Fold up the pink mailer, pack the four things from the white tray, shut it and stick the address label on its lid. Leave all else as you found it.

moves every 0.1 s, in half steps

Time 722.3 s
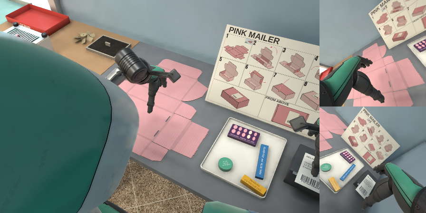C546 R588642345500600500533500594096t515488623i521606624m504606625r487607622l472604602e553639257 L492646401500600501466501406096t515512623i521394624m504394625r487393622l472396602e415631339

hold
B500503499
B501510496
B502520492
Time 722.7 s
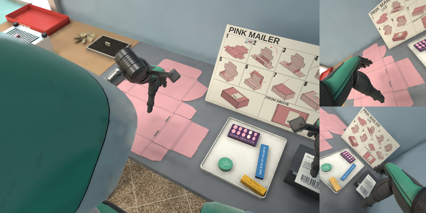C546 R587642344499600501534500594096t515488623i521606624m504606625r487607622l472604602e551639257 L491646401500600501466501406096t515512623i521394624m504394625r487393622l472396602e414631340

B502531488
R491496504 B503540485
B504548482
B505554479
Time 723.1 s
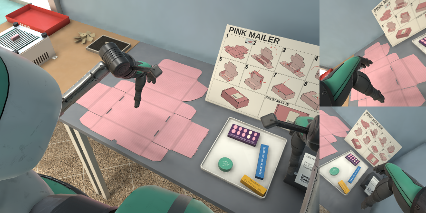C546 R573642346500600500538500592096t515488623i521606624m504606625r487607622l472604602e536638260 L481646408500600501461501408096t515512623i521394624m504394625r487393622l472396602e402631348

B505559477
B506562476
B506564475
B506564475
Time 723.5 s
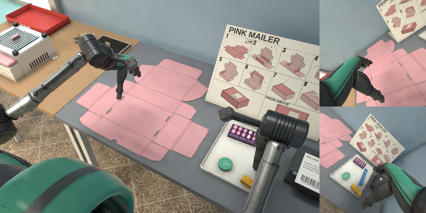C546 R555642349500600500545500589096t515488623i521606624m504606625r487607622l472604602e512639266 L467646417500600501455501411096t515512623i521394624m504394625r487393622l472396602e385631363

B506562476
B505557478
B505552480
B504545483
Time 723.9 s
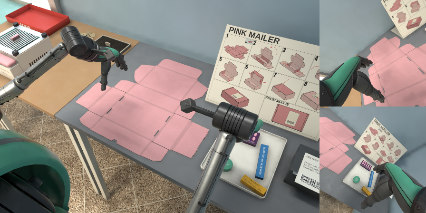C546 R538641354500600500550500586096t515488623i521606624m504606625r487607622l472604602e490639273 L454646427500600500449501414096t515512623i521394624m504394625r487393622l472396602e369631378

B503537486
B502527489
B501517493
B501508497
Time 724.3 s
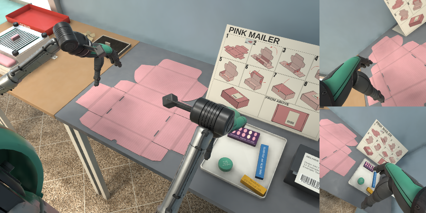C546 R531641356500600500553500585096t515488623i521606624m504606625r487607622l472604602e479639277 L449646432501600500447500415096t515512623i521394624m504394625r487393622l472396602e361631387

hold
hold
hold
hold
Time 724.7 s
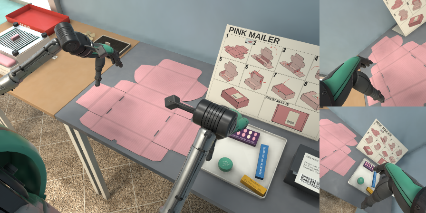C546 R532642355500600500553500585096t515488623i521606624m504606625r487607622l472604602e478638277 L450646431500600501447500415096t515512623i521394624m504394625r487393622l472396602e361631387

hold
R498502500 L498502500
R500512500e505510495 L500512500e505516495
R502526500e508522491 L502526498e508534491
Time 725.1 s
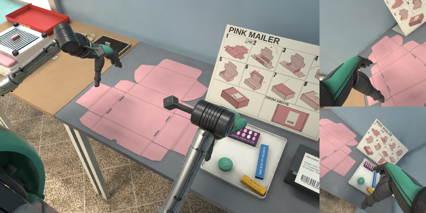C546 R531643356500600500553500585096t515488623i521606624m504606625r487607622l472604602e478639277 L449648431500600500447500415096t515512623i521394624m504394625r487393622l472396602e361632387

R500540500e510536492 L502542498e510550492
R500548500e508542491 L500548500e508556491
R500556500e504544489 L498558502e506560491
R500550500500500500500e505542493 L500550502500500500500e505556495
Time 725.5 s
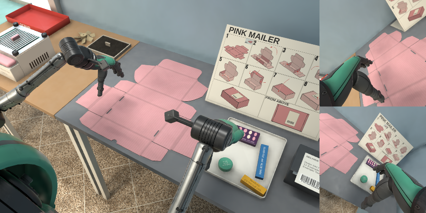C546 R531655356500600500553500585096t515488623i521606624m504606625r487607622l472604602e479647274 L450659431500600500447500415096t515512623i521394624m504394625r487393622l472396602e362644384

R500544500e507542495 L500544500e509552498
R500540500e509542498 L500540498e508550500
R500542500e507542497 L500542500e506552499
R500542500e507542497 L500542502500500500500e506550499
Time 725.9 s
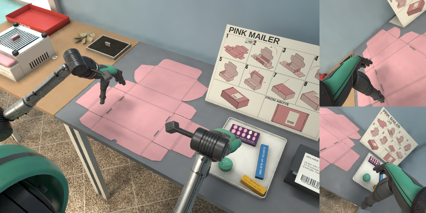C546 R531664356500600500553500585096t515488623i521606624m504606625r487607622l472604602e481656273 L450668431500600500447500415096t515512623i521394624m504394625r487393622l472396602e364655384

R500544500e507542497 L500544500e506550499
R500542500e507542497 L500542498e506552499
R500540498e507542497 L500540498e508552502
R500540498e507542497 L500540500e508552500
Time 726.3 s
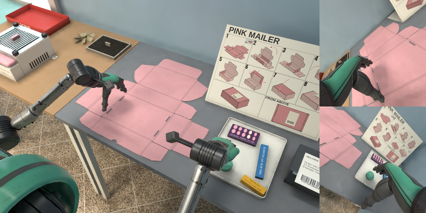C546 R532673356500600500553500585096t515488623i521606624m504606625r487607622l472604602e482665272 L450677431500600500447500415096t515512623i521394624m504394625r487393622l472396602e365666384

R498542500e507542497 L500540500e508552500
R498540500e509542498 L500540500e508552500
R500538500e511540498 L500540500e510554500
R500532500e513540498 L500532500e512554500
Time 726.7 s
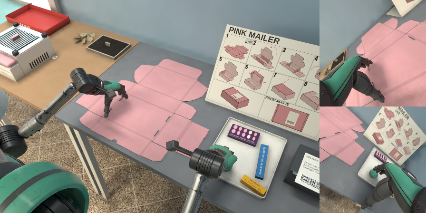C546 R531680356500600500553500585096t515488623i521606624m504606625r487607622l472604602e483674272 L450685431500600500447500415096t515512623i521394624m504394625r487393622l472396602e366677384

R500522500e515534499 L500520500e516548501
Re513516496 Le513528498
hold
hold
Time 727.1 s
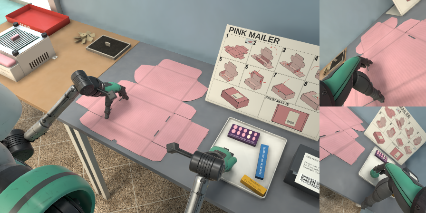C546 R532683356500600500553500585096t515488623i521606624m504606625r487607622l472604602e486678271 L450687432500600500447500415096t515512623i521394624m504394625r487393622l472396602e369684384

hold
L498504500500500500500
hold
L500502500t509495502i500496498m500499500
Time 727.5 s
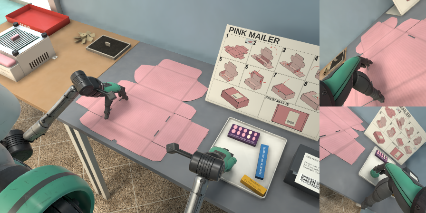C546 R531683356500600500553500585096t515488623i521606624m504606625r487607622l472604602e486678271 L450687431500600500447500415096t515512623i521394624m504394625r487393622l472396602e369683383

Lt540471500i501488494m500489498r500496499l500499499
Lt559440485i504472483m500473493r498485494l497496497
Lt549415465i505464474m500465486r497476489l493488491
Lt508411452i505470476m500469483r496473484l489482485
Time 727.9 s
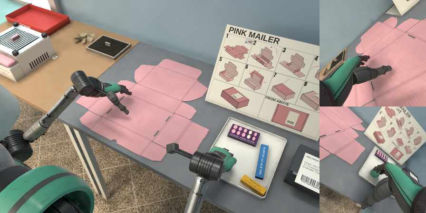C546 R531683356500600500553500585096t515488623i521606624m504606625r487607622l472604602e486678271 L450687431500600500447500415065t579445603i525366607m504363616r485374614l468390599e369683383

Lt484437463i503486486r497482487l491484485
Lt483470481i501496495m501491492r498491492l494489488
Lt489491495i500502502m501500500r499496496l498497496
Lt494503507i501510510m500529516r500512509l499500500
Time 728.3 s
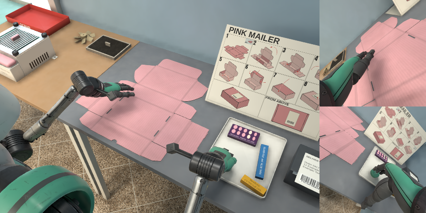C546 R531683356500600500553500585096t515488623i521606624m504606625r487607622l472604602e486678271 L450687431500600500447500415029t560399576i527358599m505352607r483361603l461377586e369683383

Lt490511514i502518515m500586511r503560517l504533519
Lt483518516i502528519m501604469r507597489l513574507
Lt478517512m501576442r507586449l517581473
Lt482511506m501528447r505545442l510554452
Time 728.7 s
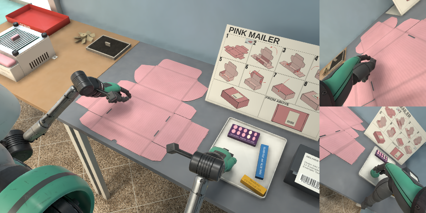C546 R531683356500600500553500585096t515488623i521606624m504606625r487607622l472604602e486678271 L450687431500600500447500415000t539416594i529386619m505460577r490462583l473459583e369683383

Lt491505502i500506503l505515460
Lt497503499m500500493l503500487
Lt500503500r500499494l502499495
L502496502500502500500
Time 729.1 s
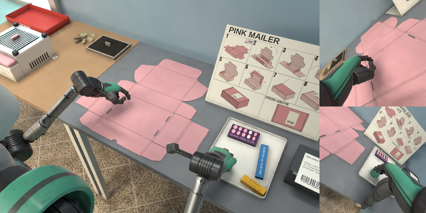C546 R531683356500600500553500585096t515488623i521606624m504606625r487607622l472604602e485678271 L450687431500600500447500415000t533421594i529390621m505460564r490463561l478463556e369683383

L505484505502506498500l500499497e496490520
L510468512502512498500t499501500e489476547
L512450521505518497500e482460572
L509436528502522498500e475442589
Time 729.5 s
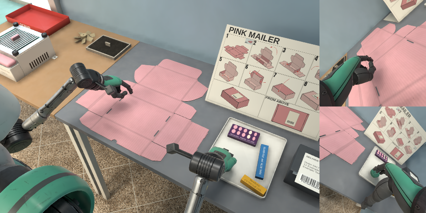C546 R531683356500600500553500585096t515488623i521606624m504606625r487607622l472604602e485678271 L452681434501600502440503420000t533422594i529390621m505460564r490463558l478462554e367679392

L498426532502524500500e465426595
L486420532500522500500e460414590
L476422530496518501500e456412577
L473430525496512501500e460418561
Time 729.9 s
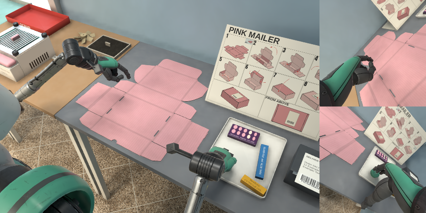C546 R531683356500600500553500585096t515488623i521606624m504606625r487607622l472604602e485678271 L449664441500600502428502431000t532422594i529390621m505460564r490463558l478462554e359662410

L474444519496508501500e465434544
L481464513e477458526
L491482506e488480510
L498494502498500500500
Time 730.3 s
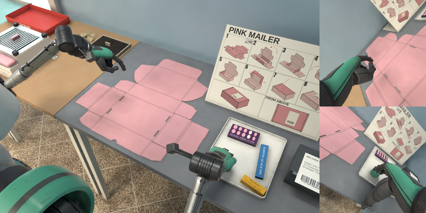C546 R531683356500600500553500585096t515488623i521606624m504606625r487607622l472604602e486678271 L445658443500600501426500432000t532422594i529390621m505460564r490463558l478462554e354652417

hold
hold
R475492544500478500500 L503512456493494505500
R450484590500454500500 L505526411488486508500
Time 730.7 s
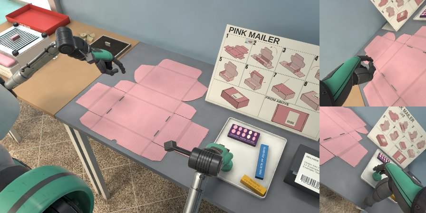C546 R528682362500600500544500590096t515488623i521606624m504606625r487607622l472604602e487678273 L445659437498600497428496430000t532422594i529390621m505460564r490463558l478462554e355653416

R440480611500444500500 L509532392486484511500
R439480612502444500500 L508530394486484511500
R437480612502444500500e532486596 L509530392486484511500e531500498
R437480612502442500500e523484604 L507530391486484511500e524480511
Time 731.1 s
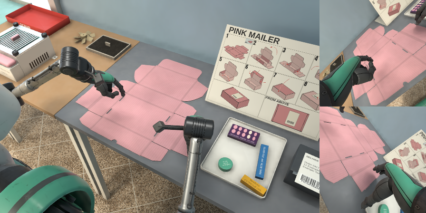C546 R516678385500600500504500600096t515488623i521606624m504606625r487607622l472604602e496674289 L447666414492599487438484423000t532422594i529390621m505460564r490463558l478462554e361656414

R437478612502442500500e515478611 L507528393486482511500e526468515
R437478612502444500500e506472613 L507530393484482511500e535468511
R437480612502444500500e497466618 L508530394484484511500e539468508
R437480612502442500500 L508530394484484511500e546468505
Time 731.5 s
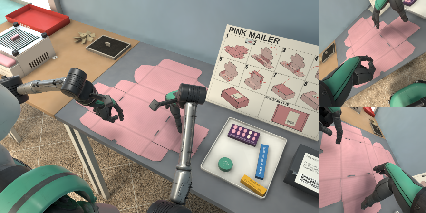C546 R503674408500600499464501593096t515488623i521606624m504606625r487607622l472604602e498668313 L448673391486596475449472418000t532422594i529390621m505460564r490463558l478462554e367650416

R437480612502442500500 L507534400486484511500e546466503
R441490607502446500500 L505540411488486510500e540468502
R453530583502458500500 L503546442491492504500e522476502
R469572553502474500500 L501550474493496503500e503486505
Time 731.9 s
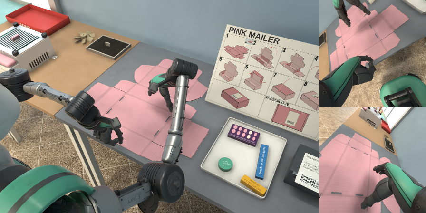C546 R492677427500600499435500576096t515488623i521606624m504606625r487607622l472604602e494658335 L448682376483593467458463417000t532422594i529390621m505460564r490463558l478462554e375644417

R485586524502488500500 L502544492e495498503
R495574507 L500532498
R500554500 L500524500
R500538500 L500520502
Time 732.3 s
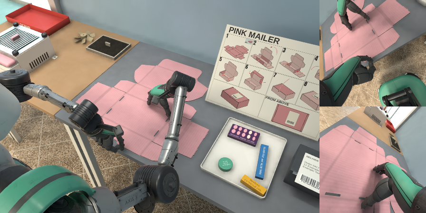C546 R491691429499600500433500574096t515488623i521606624m504606625r487607622l472604602e490661335 L449688375483593466458462417000t532422594i528391621m505460564r490463558l478462554e374644417

R498526500 L500512500
R498526500 L498512500
R500526498
hold
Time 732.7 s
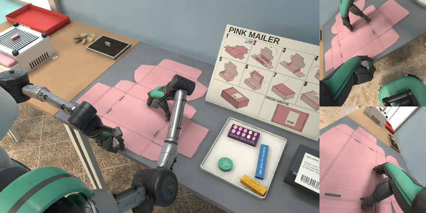C546 R491692429499600503433497574096t515488623i521606624m503605624r487607622l472604602e490662334 L449688375485593468458464417000t532422594i528390621m505460564r490463558l478462554e374644417

Rm501502501 L500510502497500504500i501500500
Rm501502502
hold
R502524500 L499508504i501500500
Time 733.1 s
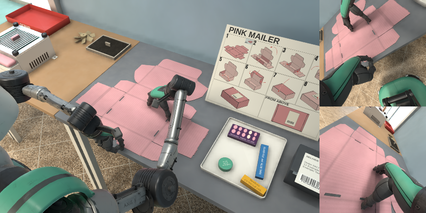C546 R491692429499600503433497574096t515488623i521606624m504605625r487607622l472604602e490663334 L449689375485594468458465416000t532422594i528390621m505460564r490463558l478462554e374644417

R500530500 L500506508
R500534500m500503501 L501506515i502500500
L504506519i501499500
L508508520498500502500
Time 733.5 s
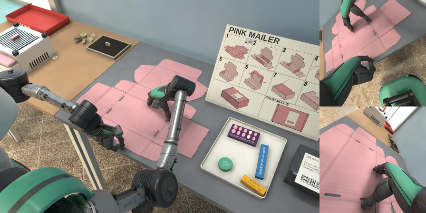C546 R491692429499600504433496574096t515487623i521606624m504605625r487607622l472604602e490663334 L449688377484593468458464417000t532422594i530394623m505460564r490463558l478462554e374644417

L506514513511500496500
Rt500501501m500504502 L501522504524500490500i500494498
L498528498531498486500
Rm500505502 L498530498531498486500i500492498
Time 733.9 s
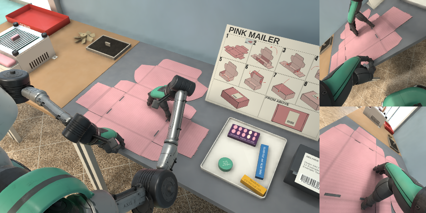C546 R491692429499600504433496574096t515488623i521606624m504605626r487607622l472604602e490663334 L449691377494599486456485412000t532422594i529396623m505460564r490463558l478462554e375644417

L498530500531500486500i500491497e518500493
L500530502531500488500i500491497e522500492
Rt501501500m500505500 L501530506531498488500i500492497e524502490
R500536500 L501526506529498489500i500491497
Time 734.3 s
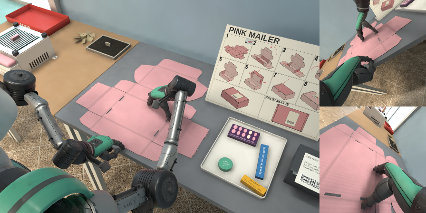C546 R491692429498600505433496574096t515488623i521606624m504606626r487607622l472604602e490663334 L449695376505600507455509411000t532422594i529395623m505460564r490463558l478462554e379644415

L502518509524498490500i500490496
L504510511520498492500
Rm501505500 L505498515513498494500i500487495
L507486516i500488495
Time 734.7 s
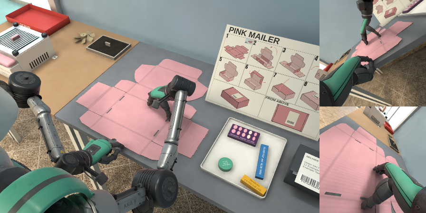C546 R491692430499600504433496574096t515488623i521606624m503607625r487607622l472604602e490663334 L449696377511597523456525414000t532422594i527396624m505460564r490463558l478462554e383645413

Rm501505500 L509476518502498498500
L512470523i502484493
L513468525
Rt501501500 L515468525i502480492
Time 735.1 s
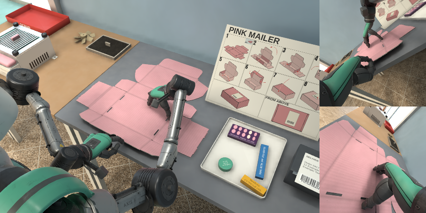C546 R491692430499600504433497574096t514488623i521606624m502608625r487607622l472604602e490662335 L450691379512597523456526414000t532422594i527398624m505460564r490463558l478462554e383643414

Rt502501500m503503501 L515480525e498480508
Rt503501500 L517490528i503479491
Rt504502500 L520492534i503478490
Rt506502501m505500501 L526488546498500502500i504478490
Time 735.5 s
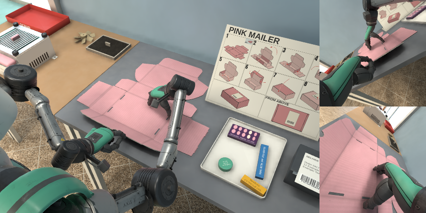C546 R491692430500600504433497575096t510490622i521606624m500611625r487607622l472604602e490662335 L453687382512596524456527414000t532422594i527398624m505460564r490463558l478462554e382640415

Rt508502501m506498501 L527484560491510506500i504475489
Rt509502502m506496502 L525486570484522509500i505477489
Rt509503502m507495502 L518482573479538512500i503487492
Rt508504501m507494502 L514484576479548516500i503492495e410454531
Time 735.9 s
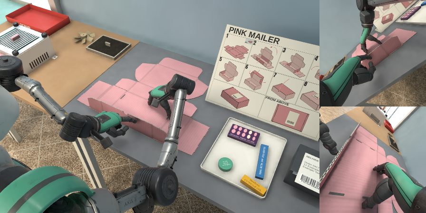C546 R492692430500600503433498575096t514489623i521606624m501611624r487607622l472604602e490662335 L456684395508599511439514422000t532422594i530378616m505460564r490463558l478462554e371634421

Rt508503501m507493502 L514490574479550516500i502495497e420460521
Rt508503500m508492502 L517498569483546515500i502497499e445474512
Rm508491502 L517512560490540508500i500501501e460488505
Rm509490502 L516524552495532503500i500503501
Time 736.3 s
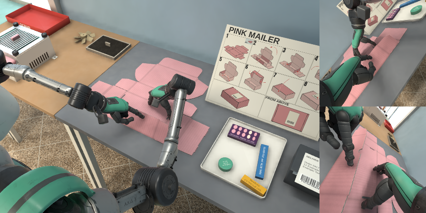C546 R492692431500600503433498575096t515489622i521606624m502611624r487607622l472604602e490662335 L458685405500600501419501442000t532422594i531378616m505460564r490463558l478462554e359628424

Rt509503501m509489502 L512524535498520500500
Rt508503501m509487503 L506524520i500501500
Rm509486503 L506524513i499501501
Rm509486503 L504518511497504507500i498502501
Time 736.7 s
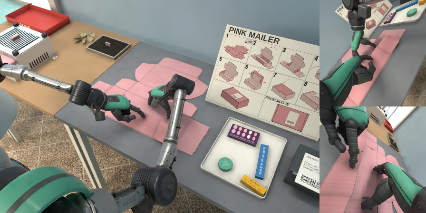C546 R492692431500600504434497575096t515488622i521606624m503611624r487607622l472604602e490662335 L460686409504600501413504450000t532422594i531384619m505460564r490463558l478462554e356629424

Rm509485503 L493502513495528513500i498502501
R498534491492496500500m506485503 L485486515495552517500i498500500
R499534494 L482476507495558515500
Rm504486503 L481472494495552513500i499502501
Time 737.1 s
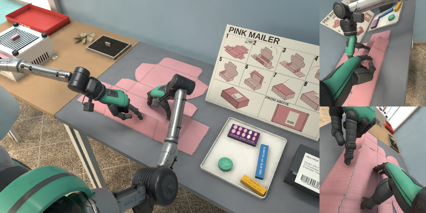C546 R491692430499600504433497574096t517488622i521606624m509607624r487607622l472604602e490662335 L456682410497600500402497482000t532422594i529384619m505460564r490463558l478462554e351625424

Rt506505501m501487503 L479478484498542512500i499502501e494476501
Rt505504501m500488503 L475488483498532508500i499503502
Rt505504501m499489503 L453500503501520504500i499504502
Rm498489503 L427508529504512501500i499505502
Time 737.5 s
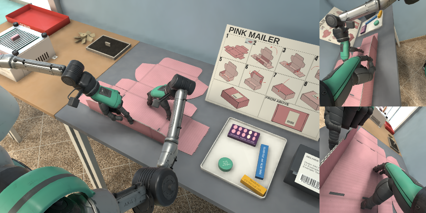C546 R491692430499600504432496573096t516488622i522606624m509605625r487607622l472604602e490662335 L450680408492600501400492501000t532422594i529387620m505460564r490463558l478462554e346623424

Rt505504501m498490503 L412512542504508499500i499505502
Rt504504501m498490503 L410512542504506499500
Rm498491503 L413514540507506497500i501500500
Rm497491503 L415516540507506497500e409494464
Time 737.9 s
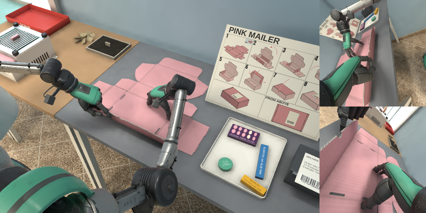C546 R491692430499600504432496573096t516488622i521606624m508604625r487607622l472604602e490662335 L431682416495600506400495506000t532422594i528392622m505460564r490463558l478462554e326624419

Rm498492503 L416522543512504492500
Rm498492503 L422528544519502487500
Rt504504501 L429536541523500484500
Rm497493503 L435538540524498482500
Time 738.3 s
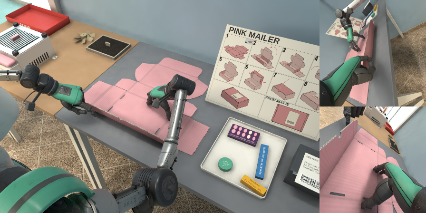C546 R491692430499600504432496573096t516488622i521606624m507605626r487607622l472604602e490663335 L413688426506598520400504507000t532422594i529390621m505460564r490463558l478462554e308624408

L437540541526498481500
Rt503504501m496494502 L440538537524498480500
L463524523514500489500
Rm496494502 L488510512505500497500
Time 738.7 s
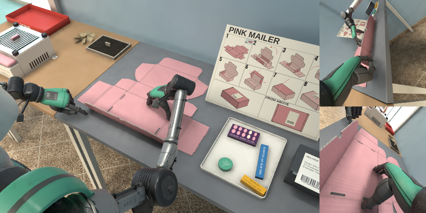C546 R491692430499600504432496573096t515488622i521606624m506605626r487607622l472604602e490663335 L403693432517593534401515508000t532422594i529390621m505460564r490463558l478462554e297623397

Rm495495502
L504504503
Rm494495502
Rm494496502 L504504503500500500500
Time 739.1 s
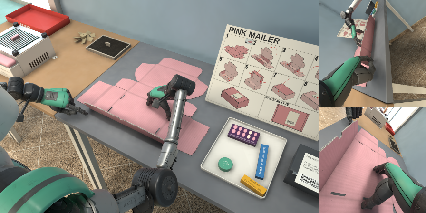C546 R491692430499600504431496572096t515488622i521606624m505605626r487607622l472604602e490663335 L403694432516593534401514508000t532422594i529390621m505460564r490463558l478462554e296623397

L503502505
hold
Rm494497502
hold
Rm494497501
Rm494498501 L505504507
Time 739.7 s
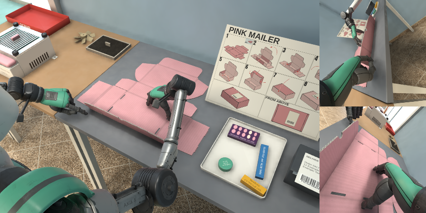C546 R491692430499600504431496572096t515489622i521606624m504605626r487607622l472604602e490663335 L403693432517593534401515508000t532422594i529390621m505460564r490463558l478462554e296623397

L507506507
hold
Rm497498502 L503504505
hold
Rm498498502
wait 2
Rm498499502
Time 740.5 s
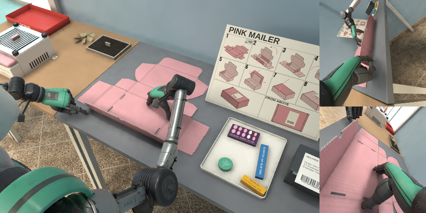C546 R491692430499600504432497573096t515489623i521606624m503606625r487607622l472604602e490662335 L404694432516593534401515508000t532422594i529390621m505460564r490463558l478462554e297623398

hold
Rm499499502
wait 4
L515504527496500497500
Rm499499502 L527506548493502493500
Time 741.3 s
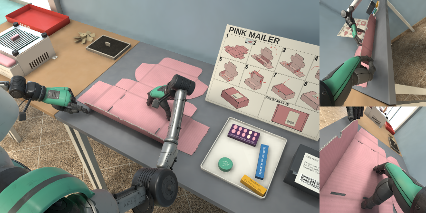C546 R491692430499600504432497573096t515489623i521606624m503606625r487607622l472604602e490662335 L405694434517593533401515508000t532422594i529390621m505460564r490463558l478462554e298624399

L530504553487506493500
L525500548481510494500
L526496544476512495500
L538494546474516499500i499499500
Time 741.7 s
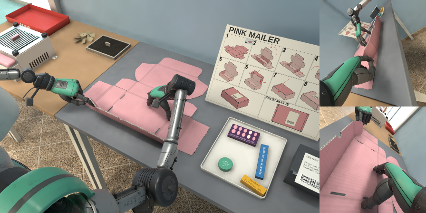C546 R491692430499600504432497573096t516489623i521606624m504606625r487607622l472604602e490663335 L410694443523595521403521512000t532422594i530391622m505460564r490463558l478462554e304626405

L550492546471520504500
L562486537473520513500i498499500
L570478526479520524500i498499499
Rm498500501 L571472510490516533500
